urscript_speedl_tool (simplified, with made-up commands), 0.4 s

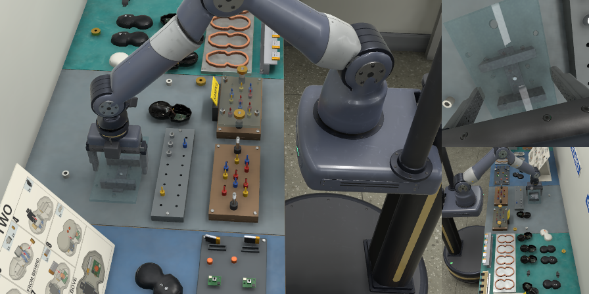R -229 1068 910, -1 100 0, 100 1 -7, 103. Base. Camera 1902, 0 74 67, 100 0 0

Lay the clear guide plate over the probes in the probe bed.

speedl(in_tool([-0.003, 0.038, -0.094, 0.00, 0.00, 0.00]), a=5)
rq_move(39)
set_base([0.000, 0.000, 0.000])
